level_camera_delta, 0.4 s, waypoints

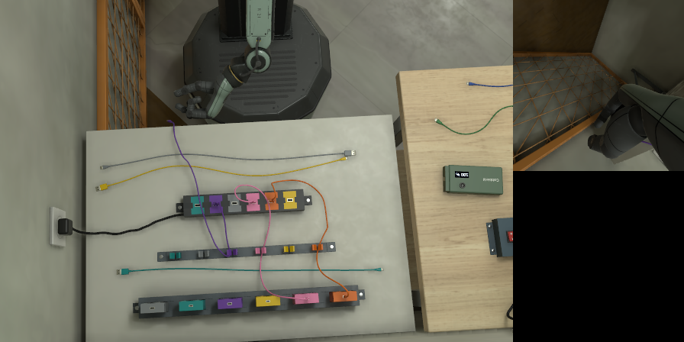R -210 1530 513, -98 17 7, 3 50 -87, 7, tips 20 38 149, 21 74 150, 8 52 90, -13 48 79. Base. Camera 2269, 0 98 20, 100 0 0

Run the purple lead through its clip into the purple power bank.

R522458459510460538501t500500500i500501500m500500500r500500500 B500500500
